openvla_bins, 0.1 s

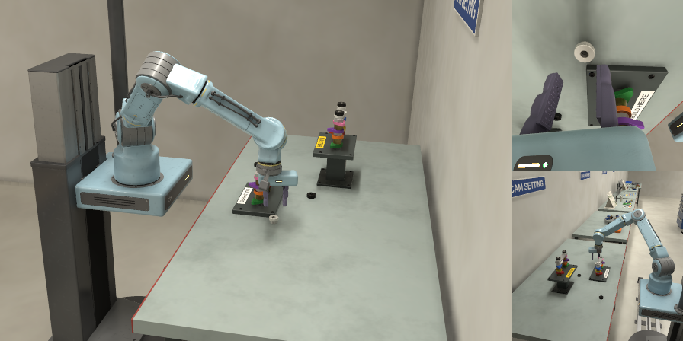R 33 86 1724, -2 93 37, -100 0 -7, 40. Base. Camera 783, 2 -93 -37

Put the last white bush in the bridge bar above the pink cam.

128 134 131 129 128 127 143 128 128 128
